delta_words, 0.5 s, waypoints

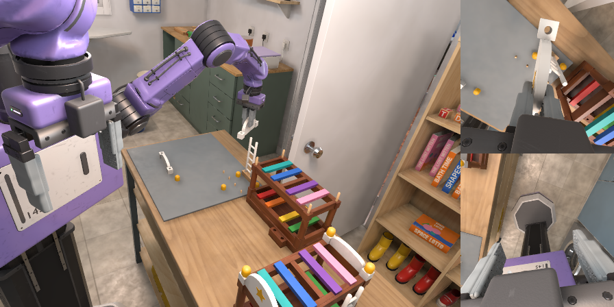R -167 249 306, 0 100 0, -50 0 -87, 94. L 120 528 1057, 1 100 1, 87 0 -49, 15. Base. Camera 793, 5 54 84, 100 -10 0

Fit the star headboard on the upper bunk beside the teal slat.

R right 0 L right 72 up 15 near 138 cw 29 close 7 B500500500
